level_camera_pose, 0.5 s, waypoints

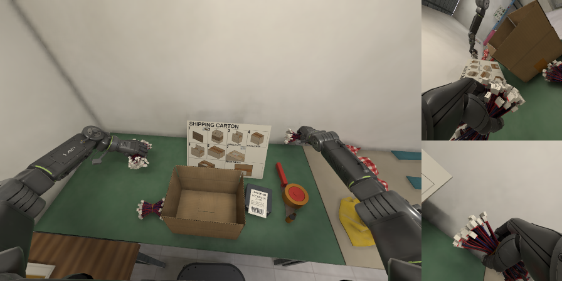R 435 590 535, 5 96 28, 15 -28 95, 14, tips 12 22 104, 17 48 105, 3 48 105, -10 57 102, -23 72 92. L -318 593 424, 12 97 19, -99 14 -9, 29, tips 12 -16 104, 17 -60 105, 3 -56 104, -10 -60 102, -23 -63 91. Base. Camera 1586, 0 75 66, 100 0 0
R609647384505596528515472595014t500500500i500500500m500500500r500500500l500500500 L421648356512597519401514491029t500500500i500500500m500500500r500500500l500500500 B500500500

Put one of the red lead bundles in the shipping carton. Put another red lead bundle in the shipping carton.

R609649385505596527515473595012t500502500r500499500 L421649358512598519401514491014t499482496i500511498r500503500l498504500 B483501507
